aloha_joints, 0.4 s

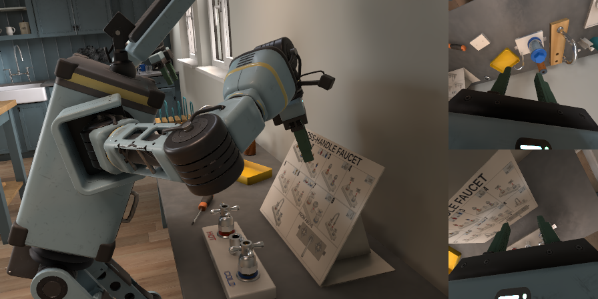R joints 125 67 -75 117 89 -103 71, 465 -354 307, 29 -7 -96, -39 -92 -5, 56. L joints 131 102 -57 117 -74 115 -11, 290 516 390, 36 -1 -93, 47 86 17, 48. Torso joints 424. Base. Camera 111 -1109 570, 21 93 -29, 97 -24 -7
[2.285, 1.775, -0.986, 2.050, -1.292, 2.000, -0.183, 0.44, 2.185, 1.178, -1.303, 2.034, 1.561, -1.790, 1.238, 0.51, 0.424, 0.000, 0.000, 0.000]

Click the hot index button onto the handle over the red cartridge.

[1.904, 1.888, -0.889, 1.732, -1.396, 1.877, -1.013, 0.44, 2.184, 1.177, -1.304, 2.032, 1.560, -1.790, 1.238, 0.51, 0.424, 0.000, 0.000, 0.000]
